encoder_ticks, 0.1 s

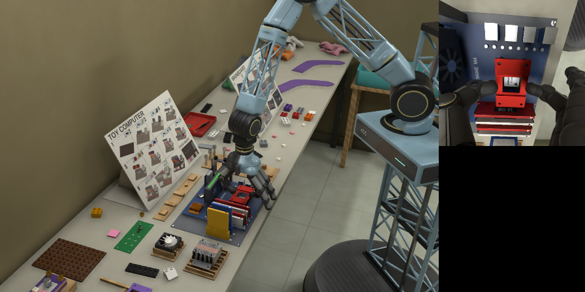R joints 35 45 28 121 -48 26 -109, 594 -102 29, -1 1 -100, -77 64 1, 47, tips 0 -36 159, 30 103 172, 0 34 161, -30 104 172. Torso joints 515. Camera 1098 1171 1015, -27 -82 -50, -95 30 1
2443,2564,2370,3421,1497,2347,813,47,0,-36,159,30,103,172,0,34,161,-30,104,172,515

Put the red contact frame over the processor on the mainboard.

2437,2570,2363,3420,1491,2340,818,32,0,-34,158,30,104,172,0,30,160,-30,104,172,515
